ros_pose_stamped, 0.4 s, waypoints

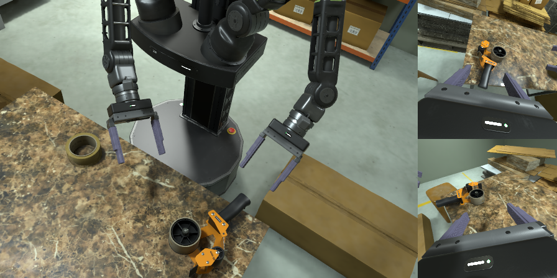R 588 190 153, 51 69 -52, 85 -49 18, 104. L 467 482 165, 74 -15 -66, -14 -99 7, 89. Camera 1024 563 930, -59 -25 -77, -52 85 12
right_pose: {position: {x: 0.5884, y: 0.1904, z: 0.1530}, orientation: {x: -0.732, y: -0.474, z: -0.458, w: 0.172}}
right_gripper: {position: 0.1040}
left_pose: {position: {x: 0.4669, y: 0.4818, z: 0.1649}, orientation: {x: 0.909, y: -0.050, z: 0.410, w: 0.058}}
left_gripper: {position: 0.0890}

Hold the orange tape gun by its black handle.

right_pose: {position: {x: 0.6467, y: 0.2694, z: 0.1056}, orientation: {x: -0.773, y: -0.399, z: -0.465, w: 0.167}}
left_pose: {position: {x: 0.4961, y: 0.4709, z: 0.0904}, orientation: {x: 0.897, y: -0.098, z: 0.422, w: 0.088}}
left_gripper: {position: 0.0830}
